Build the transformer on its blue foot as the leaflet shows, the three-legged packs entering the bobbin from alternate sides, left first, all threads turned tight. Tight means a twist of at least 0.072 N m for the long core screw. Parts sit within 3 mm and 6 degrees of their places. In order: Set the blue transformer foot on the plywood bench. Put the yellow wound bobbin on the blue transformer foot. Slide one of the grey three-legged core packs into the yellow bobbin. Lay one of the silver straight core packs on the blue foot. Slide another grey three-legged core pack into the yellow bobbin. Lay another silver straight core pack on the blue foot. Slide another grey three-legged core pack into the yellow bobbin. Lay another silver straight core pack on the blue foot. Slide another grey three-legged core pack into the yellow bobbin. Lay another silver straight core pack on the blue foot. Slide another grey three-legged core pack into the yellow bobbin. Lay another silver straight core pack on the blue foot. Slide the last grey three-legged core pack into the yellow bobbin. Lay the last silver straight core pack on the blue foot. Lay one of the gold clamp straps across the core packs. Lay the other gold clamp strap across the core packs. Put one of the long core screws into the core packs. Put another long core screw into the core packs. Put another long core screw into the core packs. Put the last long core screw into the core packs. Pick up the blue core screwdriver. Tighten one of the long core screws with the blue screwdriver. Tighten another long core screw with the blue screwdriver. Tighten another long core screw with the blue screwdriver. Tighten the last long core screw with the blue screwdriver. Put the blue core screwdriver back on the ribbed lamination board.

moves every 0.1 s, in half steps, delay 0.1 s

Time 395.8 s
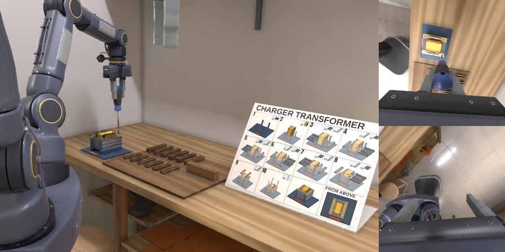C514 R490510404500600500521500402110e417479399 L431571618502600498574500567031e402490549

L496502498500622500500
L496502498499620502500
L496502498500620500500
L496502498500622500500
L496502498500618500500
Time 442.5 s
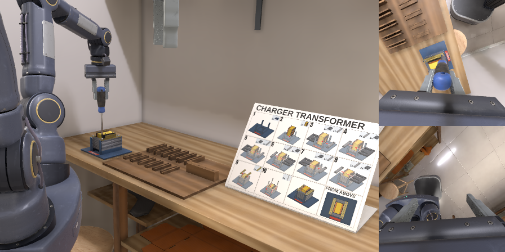C514 R490510404500600500521500402110e417479399 L417570603498600503416500446031e389484534

L496500498500394500500
L496498498500396500500
L497498496500396500500
L497498496500394500500
L499500497498400499500
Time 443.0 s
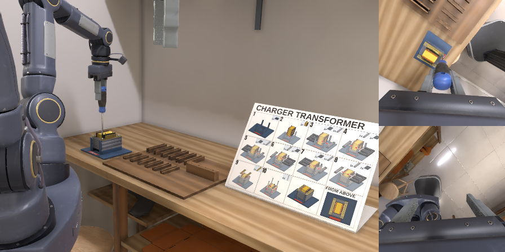C514 R490510404500600500521500402110e417479399 L416570603496600500497500400031e390484535

L499506497498438499500
L499512497500480500500
L498510499500524500500
L499504497500554500500
L499502497500566500500
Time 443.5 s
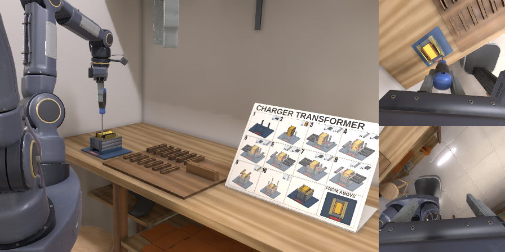C514 R490510404500600500521500402110e417479399 L416571603496600500506500400031e391484536

L501502498498568499500
L500502500498546499500
L499502497
hold
hold
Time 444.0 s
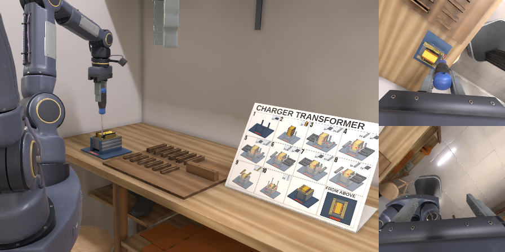C514 R490510404500600500521500402110e417479399 L416571603497600501477500403031e390484535

L499488497
L499472497
L500446496
L505424491500496500500
L516458474500472504500
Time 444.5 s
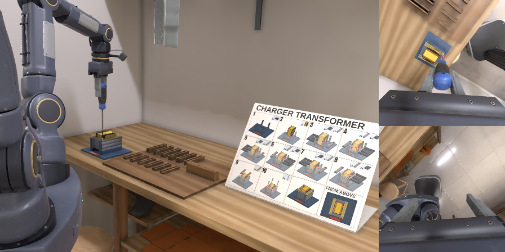C514 R490510403500600500520500402110e417479399 L417563603497600501477500403031e388483533

L530494461500446509500
L536514454500434513500
L537522452498432512500
L537524452496432512500
L539524448496430512500
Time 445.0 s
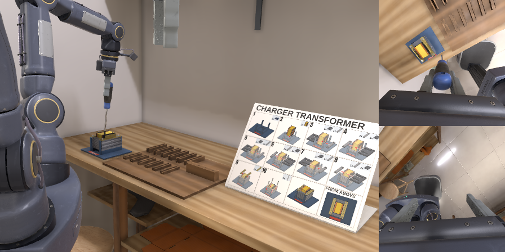C514 R490510404500600500521500402110e417479399 L426565592487599495532500405031e389484534

L539524448494432511500
L541522449494432508500
L541522449492430507500
L541522449490430506500
L541522449490432506500
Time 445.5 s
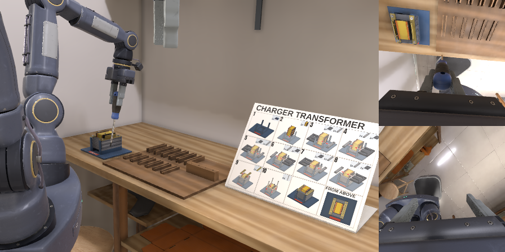C514 R490510404500600500521500402110e417479399 L437572578487597480582500443031e394485538

L543522448490430506500
L543522448489430503500
L545522449488430501500
L544522451488432501500
L547522450487430500500
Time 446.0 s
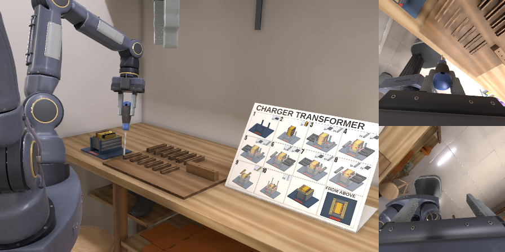C514 R490510404500600500521500402110e417479399 L449578565501594466600500502031e397486540

L547522450488430496500
L545520454489432494500
L544520456489434494500
L545520458489434494500
L536516467494448494500
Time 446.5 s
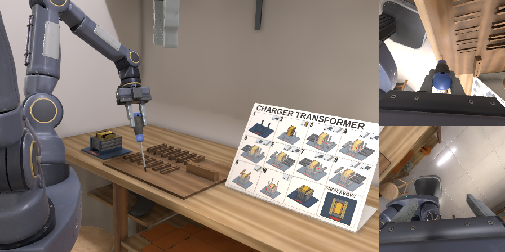C514 R490510404500600500521500402110e417479399 L462585553527590464580500560031e395485538

L524510476496464495500
L511502488497480496500
hold
L498498499
hold
